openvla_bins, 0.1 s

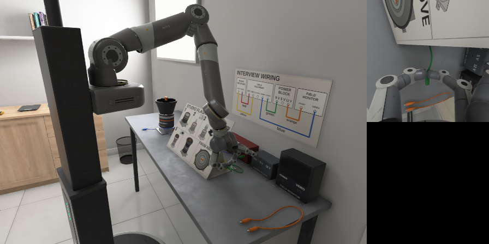R 196 196 918, 26 87 42, 90 -37 22, 0, tips 0 -14 157, 30 126 155, 0 8 160, -30 126 155. Base. Camera 579, 1 -94 -33

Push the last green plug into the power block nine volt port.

138 127 134 131 102 115 1 128 128 128 128 128 128 128 128 128 128 128 128 128 128 128
